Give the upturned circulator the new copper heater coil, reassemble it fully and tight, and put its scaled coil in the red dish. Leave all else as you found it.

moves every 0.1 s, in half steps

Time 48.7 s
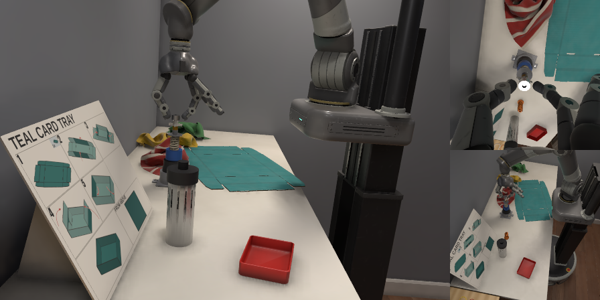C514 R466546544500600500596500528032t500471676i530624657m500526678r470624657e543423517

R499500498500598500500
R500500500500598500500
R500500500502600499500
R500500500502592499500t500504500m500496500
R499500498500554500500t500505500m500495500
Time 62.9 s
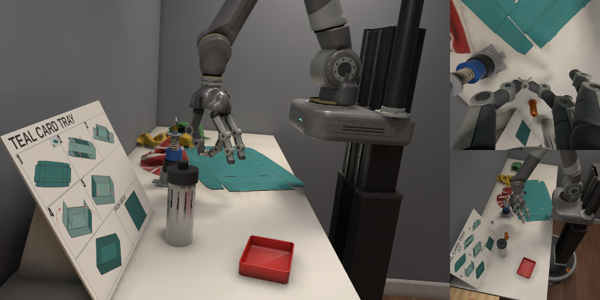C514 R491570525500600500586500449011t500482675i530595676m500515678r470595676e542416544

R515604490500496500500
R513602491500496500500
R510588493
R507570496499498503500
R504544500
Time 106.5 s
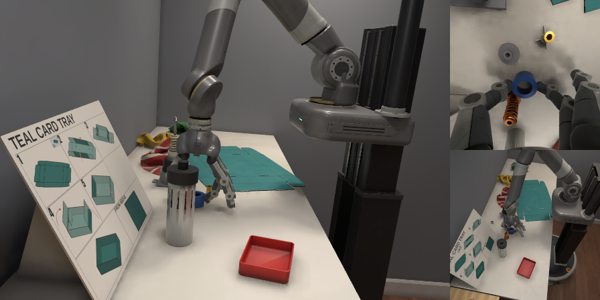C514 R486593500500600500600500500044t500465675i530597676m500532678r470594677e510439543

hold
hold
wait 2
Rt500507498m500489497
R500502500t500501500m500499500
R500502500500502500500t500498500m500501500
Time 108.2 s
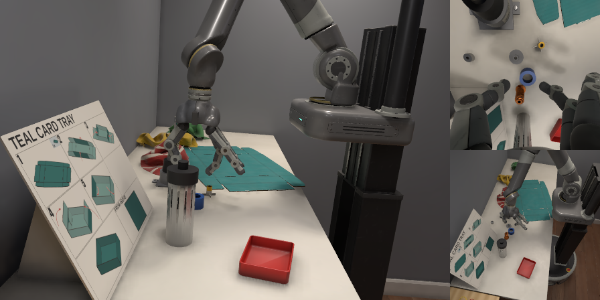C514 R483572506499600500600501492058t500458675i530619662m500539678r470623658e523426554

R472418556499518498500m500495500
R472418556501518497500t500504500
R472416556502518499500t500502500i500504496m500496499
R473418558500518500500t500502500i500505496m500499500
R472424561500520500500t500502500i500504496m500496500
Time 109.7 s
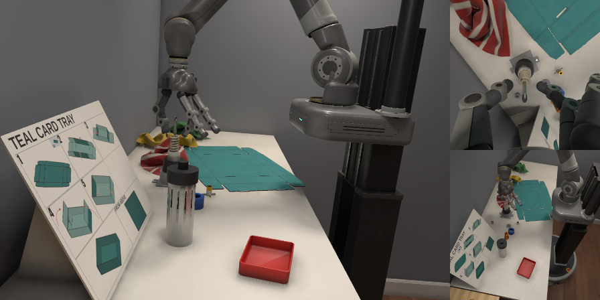C514 R466558544501600500588499452047t500464676i530623659m500534678r470618663e531423570

R500570500r500508493
R502556499r500504496
R502536499
R500518500t500505500m500496500
R500506500m500495500
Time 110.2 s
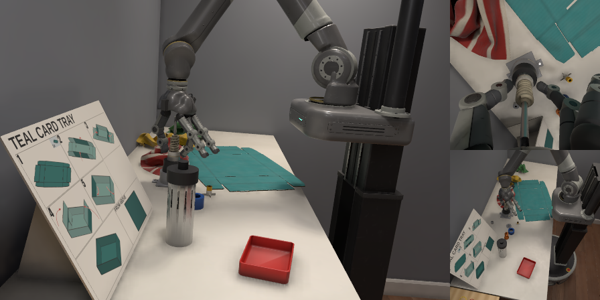C514 R466574544501600500588500452046t500464676i530625657m500533678r470624657e523429571

Rt500506500m500495500
R500500500501502502500t500506500m500495500
Rt500506500m500495500
Rt500501500m500499500
Rt500504498i500499501m500494498r500499501
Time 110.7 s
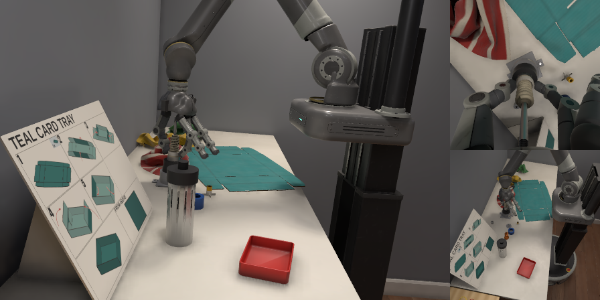C514 R466574544500600501587501451035t500471676i530625657m500528679r470625657e523429571

Rt500507497i500496504m500489496r500494505
Rt500510497i500491507m500484495r500493506
Ri500491507r500492506
Ri500492506r500492506
R500496500i500492506r500492506
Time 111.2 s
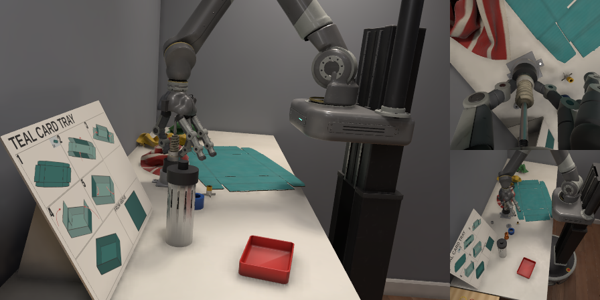C514 R466574544500600501587500451032t500471676i530615665m500527678r470616664e523429571

R500484500i500492505r500492505
R500468500500502500500i500492505r500492505
R501444502i500492505r500492505
R500422500i500492505r500492505
R500408500i500492504r500492505
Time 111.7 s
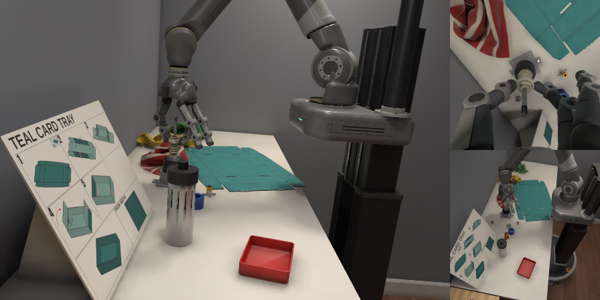C514 R465562544499600501587501451032t500471676i530603673m500527678r470604672e531423570

R502402499499500498500i500495502r500491504
R502406495
R503416487i500496501
R506440468499502498500
R512468445499506498500
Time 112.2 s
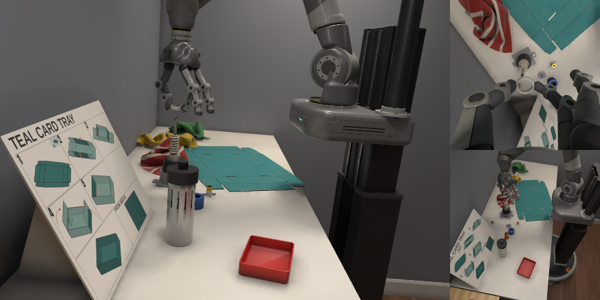C514 R467538541500600500587500450032t500471676i530595676m500527678r470595676e546415565

R517498422500508500500
R519522410500508500500
R519536410499508498500
R521542413499508498500
R519546414500508500500
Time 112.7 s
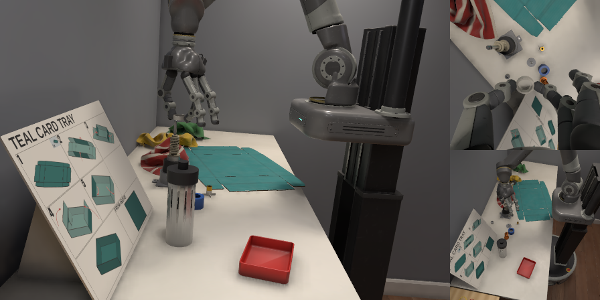C514 R472544517500600500582500443032t500471676i530594676m500527678r470595676e540417559

R521548413500506500500
R520548411498506501500
R519546414498508501500
R519544421498508501500
R518540428498506501500
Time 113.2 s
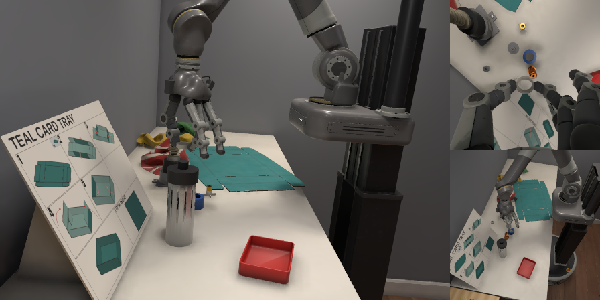C514 R477557493500600501578500437032t500471676i530594676m500527678r470595676e527424548

R513528446498504501500
R508518467
R504508485
hold
hold
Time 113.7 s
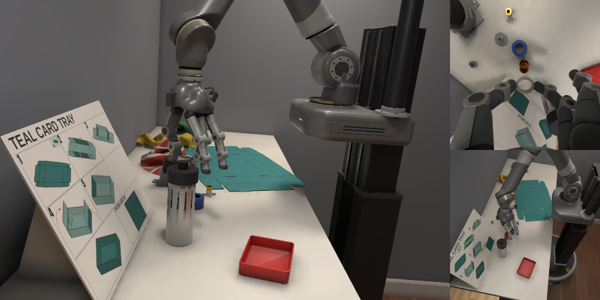C514 R479562485500600500577500436032t500471676i530594676m500527678r470595676e523427543

hold
hold
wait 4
R501510502
R499524503
R500544504
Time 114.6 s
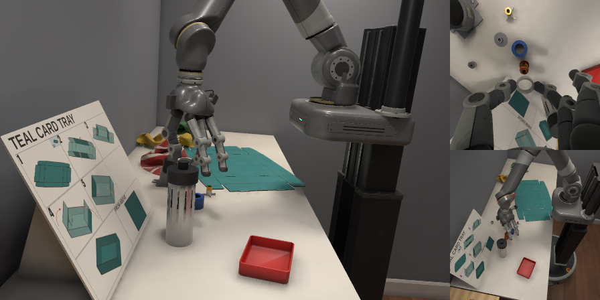C514 R479565485500600500577500436032t500471676i530594676m500527678r470595676e522428543

R501558506
R501558506
R502552504
R501536502
R501520502
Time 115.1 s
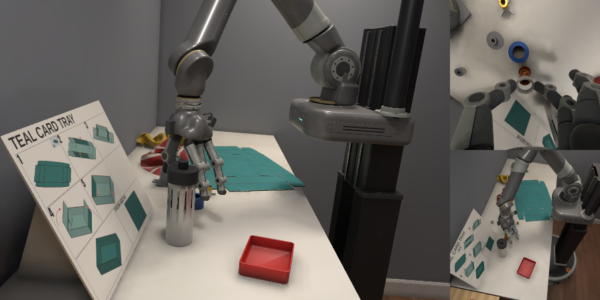C514 R479579486500600500577500436032t500471676i530594676m500527678r470595676e515434539

R499508503
hold
hold
hold
R501502497
R501504497
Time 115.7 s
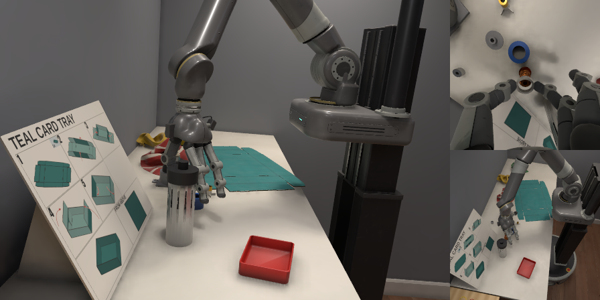C514 R479580486500600500577500436032t500471676i530594676m500527678r470595676e514435539

R500506500
R500508500
R500508500
R500508500
R500510500
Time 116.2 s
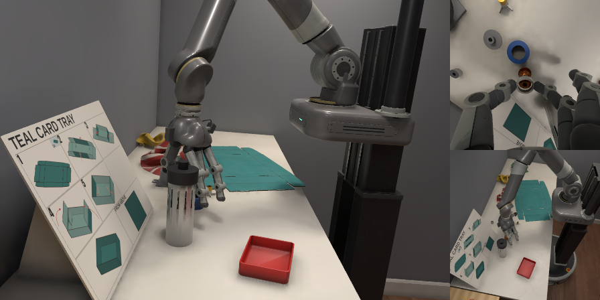C514 R479582486500600500577500436032t500471676i530594676m500527678r470595676e513436538

R501510502
R501508502
R500508500
hold
R500502500
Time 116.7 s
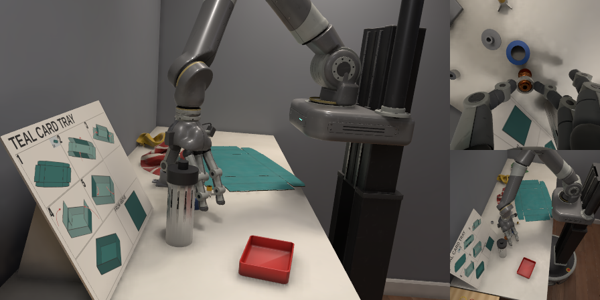C514 R479585486500600500577500436032t500471676i530594676m500527678r470595676e512438537

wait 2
R500506500
R500516500
R500528500
R500538500
R500538500
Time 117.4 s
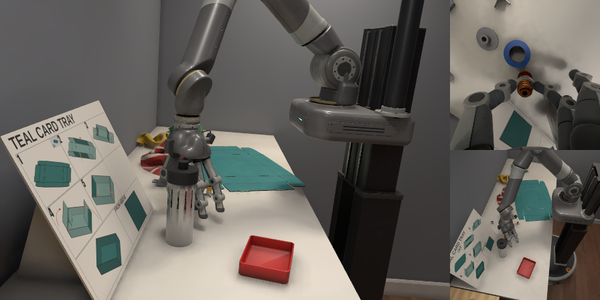C514 R479591486500600500577500436032t500471676i530594676m500527678r470595676e509441535

R500532500
R500522500
R501510502
hold
R500502500
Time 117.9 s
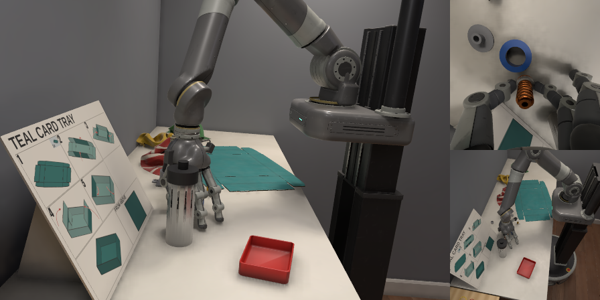C514 R479596486500600500577500436032t500472676i530594676m500527678r470595676e507444533

hold
hold
R500500500
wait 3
R500502500t500506499m500491498
R500502500500502500500t500501500m500498500
Rt500499500m500501500
Rt500497500m500502500
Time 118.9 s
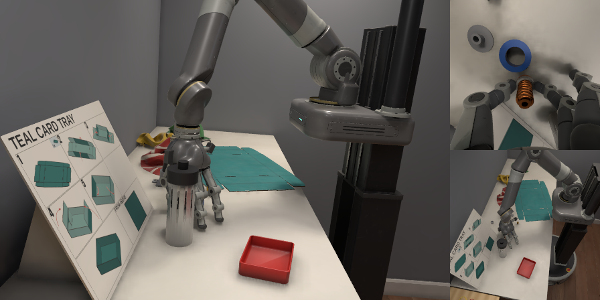C514 R479596486500600500576500435034t500471676i530594676m500528678r470595676e507444533

R500502500500502500500t500496500m500504500
R500500500t500494500i500506498m500505500r500505498
R500488500t500493500i500518491m500506500r500515492
R500468500t500495500i500520489m500506500r500517491
R501438502t500498500i500518489m500502500r500516490
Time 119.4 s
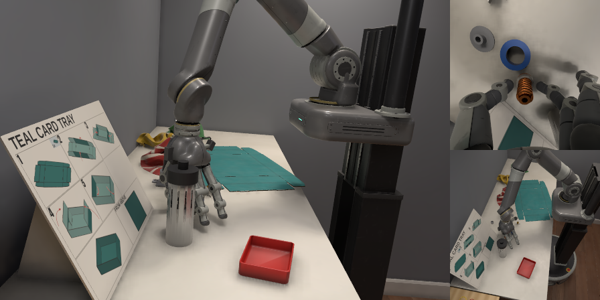C514 R479592486500600500576500434047t500464676i530609669m500534678r470607670e509442534

R500418504i500514490r500514490
R498408510i500510492m500499500r500512491
R495408521502498499500i500506495r500509493
R489416541501496497500i500503497r500505496
R486426561499494498500t500504500i500502498m500496500
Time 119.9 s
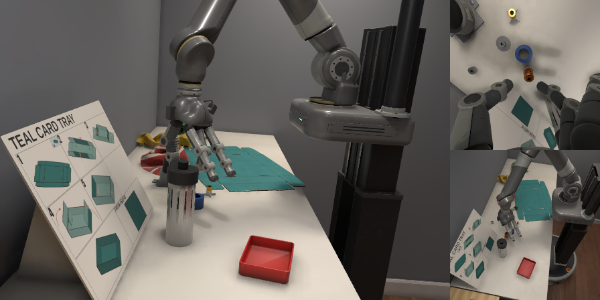C514 R478568491499600500577501436048t500464676i530623658m500535678r470623658e521428545

R483432573499492498500t500503499i500501499m500496499
R481434579502492499500t500503500i500501499m500497500r500501499
R481436581502492499500t500503499i500499500m500496499r500499500
R481438583501492497500t500506499i500495504m500491498r500495504
R481438583501492497500t500501500i500501500m500498500r500501500
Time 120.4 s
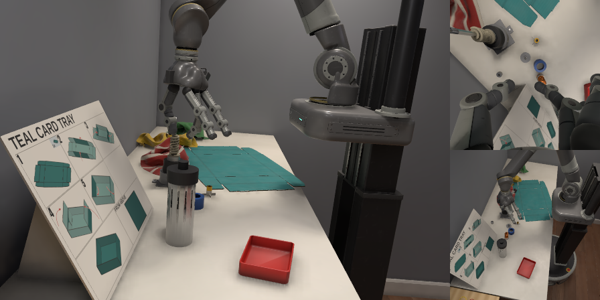C514 R473550513500600500581500442037t500468675i530622658m500528677r470622658e536419558

R480440584502492499500t500504499i500498502m500494499r500498502
R479452587502492499500t500498501i500503498m500505502r500503498
R478468590500490500500
R479492587500490500500
R482514576502494499500
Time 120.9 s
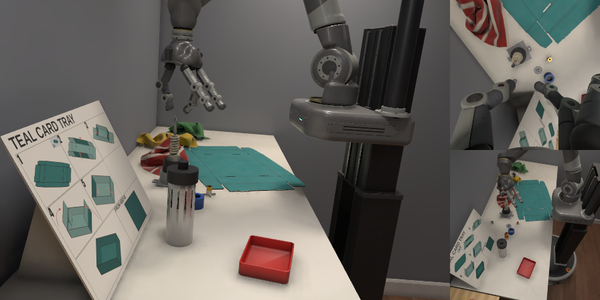C514 R468539534499600499586500449038t500468675i530625657m500529678r470625657e545415564

R488540551502496499500
R491558527
R498572510
R501576502
R500570500
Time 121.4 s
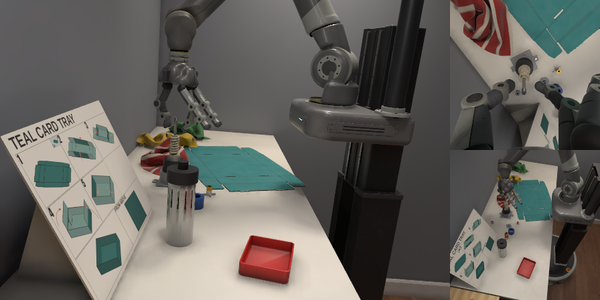C514 R466556544501600500587500451040t500468676i530625657m500530678r470625657e535421570

R500558500
R502538499
R502518499t500504500m500495500
R500506500t500505500m500494500
hold
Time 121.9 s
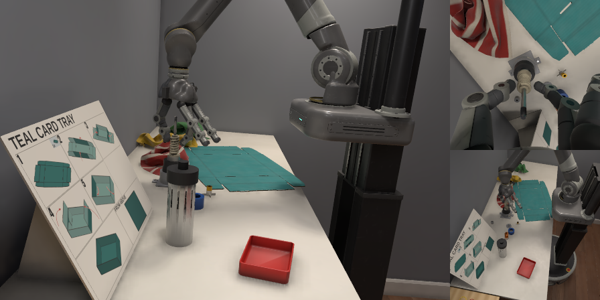C514 R466565544500600500587500451034t500470676i530625657m500527678r470625657e529425571

Rt500505500m500494500
Rt500505500m500494500
R500498500500502500500t500500501m500494500
Rt500501500m500497499
R500500500t500505498i500498502m500492497r500498502
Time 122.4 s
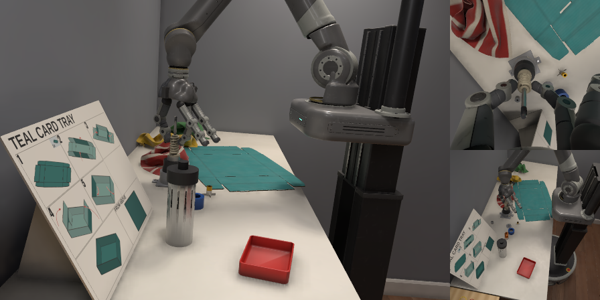C514 R466565544500600500587500451026t500473677i530625657m500522679r470625657e529425571

Rt500510496i500493506m500487494r500494505
Rt500510496i500491508m500486494r500491508
Rt500511497i500491507m500485495r500491507
R500496500t500510497i500492506r500492506
R500482500i500493505m500485495r500492506
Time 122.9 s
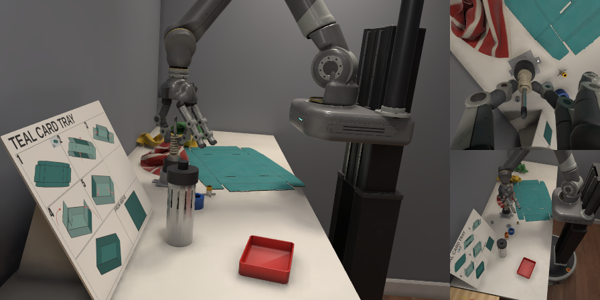C514 R466565544500600500587500451024t500475676i530612668m500521678r470614666e529425571

R500464500i500497502r500492505
R503436501r500492505
R503410501i500501499r500496503
R500396500r500495503
R501396497
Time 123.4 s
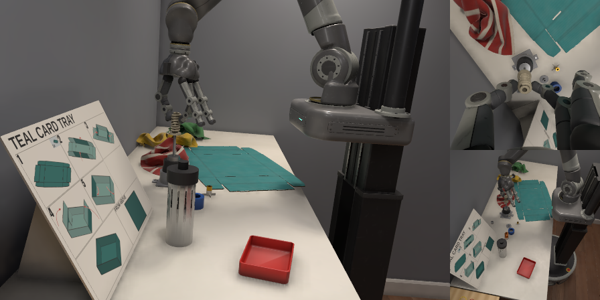C514 R466548544499600500587501451024t500475676i530605672m500521678r470607671e542417568

R504406491r500501499
R511420481
R523456457
R536492435
R544518418
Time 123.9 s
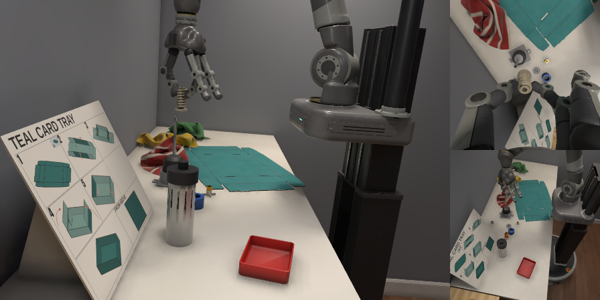C514 R471529535500600500587500451024t500475676i530603674m500521678r470602674e554412560

R547530411
R549536410
R550538412
R550538412
R549538410
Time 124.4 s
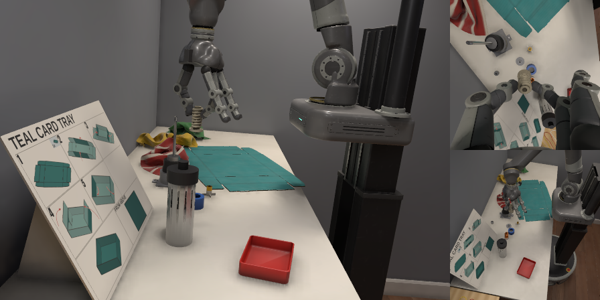C514 R484539510500600501587500450024t500475676i530603674m500521678r470603674e551413555

R549538410
R548536413
R550536412497498499500
R550538412
R549538410
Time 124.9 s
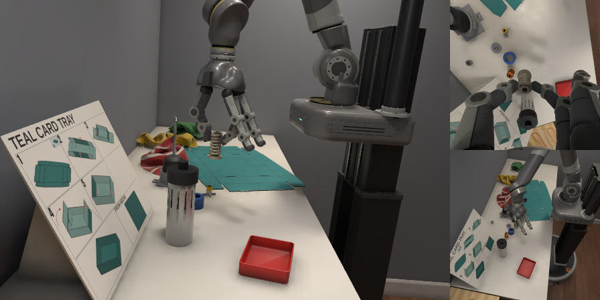C514 R498550485500600501587500451024t500475676i530603674m500521678r470603674e540417547

R549536410
R550536412
R550538412
R549538410
R547536411
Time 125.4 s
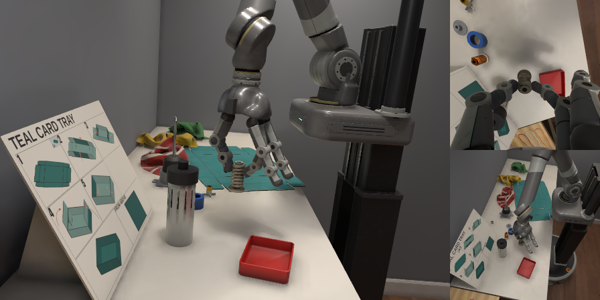C514 R512561460500600501587500451024t500475676i530603674m500521678r470603674e530425530

R548536413
R548536413498498501500
R547534416
R544532422
R532524444
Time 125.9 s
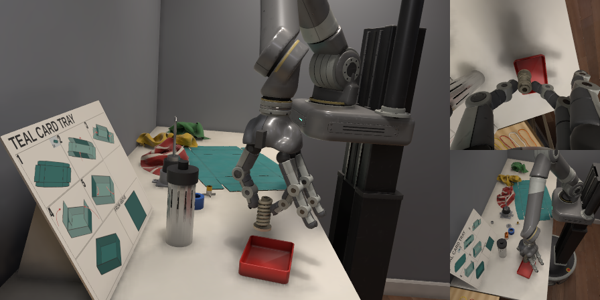C514 R525571436500600501587500452024t500475676i530603674m500521678r470603674e527436509

R520514465
R508504485
hold
R500498500
hold
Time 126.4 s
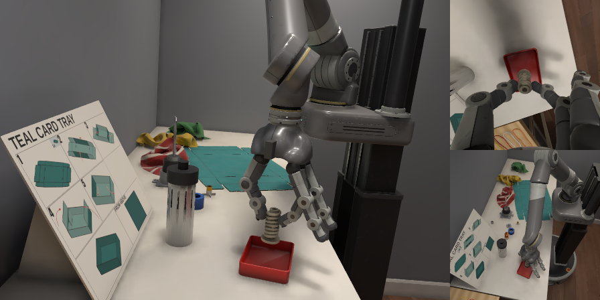C514 R528573431500600500588500452024t500475676i530603674m500521678r470603674e527438505

R500502500
R500514500
R501532502
R501548502
R502554499
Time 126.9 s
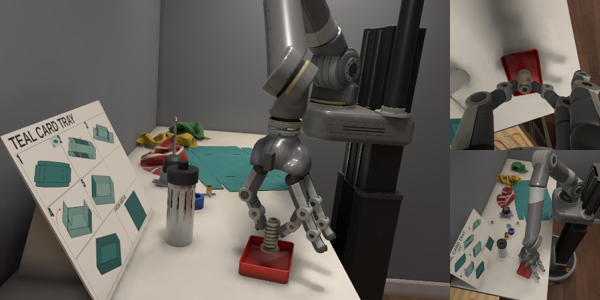C514 R528580431500600500588500452024t500475676i530603674m500521678r470603674e526442502

R500540500
R500518500
R501504502
hold
hold
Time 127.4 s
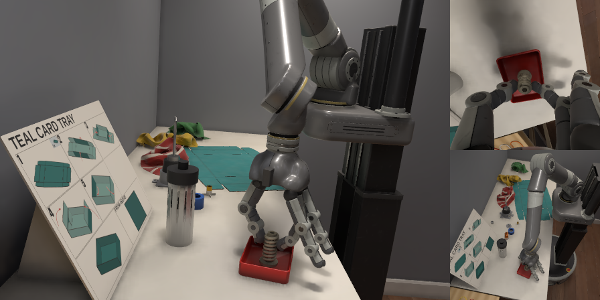C514 R528586431500600500588500452024t500475676i530603674m500521678r470603674e525445499

R500502500t500507498i500504498m500489496r500504497
Rt500502499i500502499m500496499r500502499
R500502500500502500500t500499500i500499500m500501500r500501500
Rt500498500i500498501m500502500
Rt500497500m500503500
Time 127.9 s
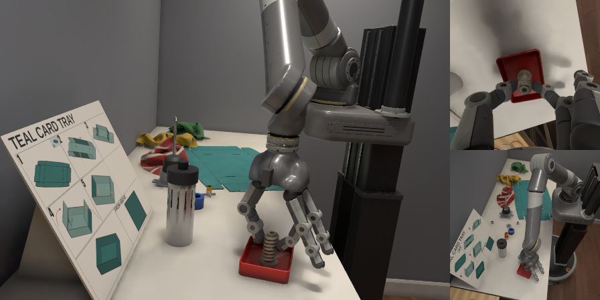C514 R528586431500600500587500451027t500473676i530602674m500523678r470603674e525445499

R501498502t500496500m500504500r500499500
R501484502t500493500i500511493m500507500r500511493
R498466501t500496500i500514491r500514491
R494444505500502500500i500515489r500513491
R488432515i500511491r500508494
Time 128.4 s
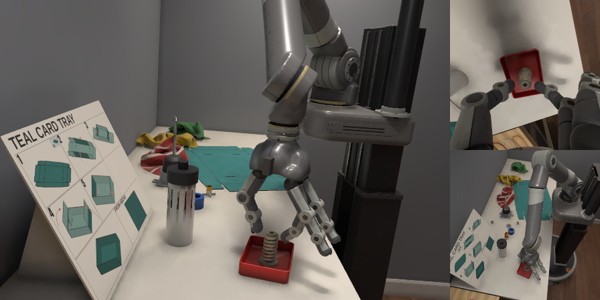C514 R528581431500600500587500451039t500467676i530613667m500530678r470613667e526441503

R472446534500504500500i500509492r500508493
R455470552502506499500i500509492r500508493
R438490567502506499500i500509492
R431500577500506500500e477488556
R430504580500508500500i500505496r500505496
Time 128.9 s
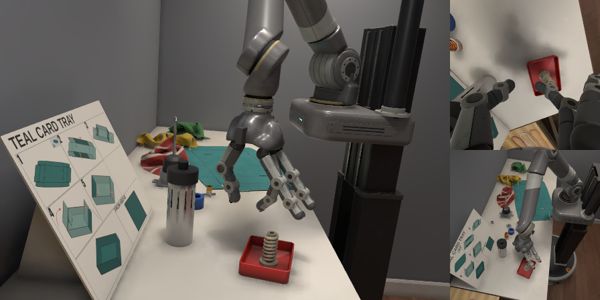C514 R516571445500600500585500447040t500467676i530621660m500531678r470620661e524433518

R429504581500508500500i500503497r500505496
R429504581502508499500i500501499
R430504580502508499500
R430504580500508500500
R430506578501508502500
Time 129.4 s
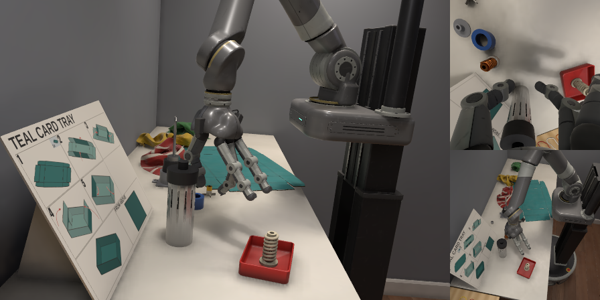C514 R494572469500600499580499440040t500467676i530625657m500531678r470623658e520432533

R433508576501508502500
R438508569500508500500
R455506552502506499500
R471504532
R487502513501502502500
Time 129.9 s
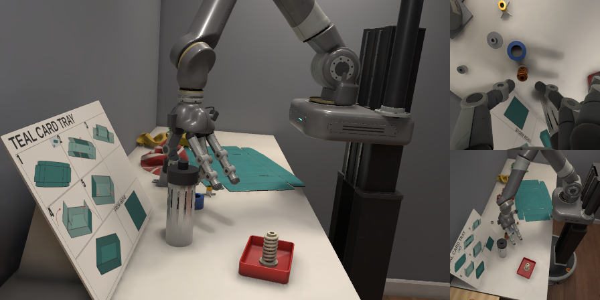C514 R480574485501600500577500436040t500467676i530625657m500531678r470623658e516433542

R496502504
hold
hold
hold
hold
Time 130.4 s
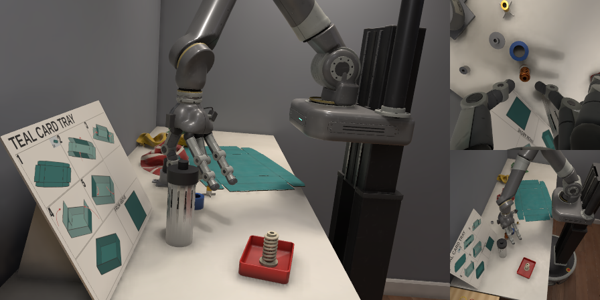C514 R479574486500600500576500435040t500467676i530625657m500531678r470623658e516433542

hold
R500510500
R502522499
R502538499
R500550500
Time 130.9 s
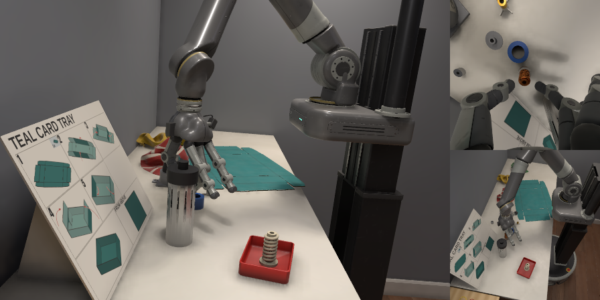C514 R480581486500600500576500435040t500467676i530625657m500531678r470623658e514435540

R500554500
R501548502
R501534502
R500518500t500504500m500495500
R500506500t500505500
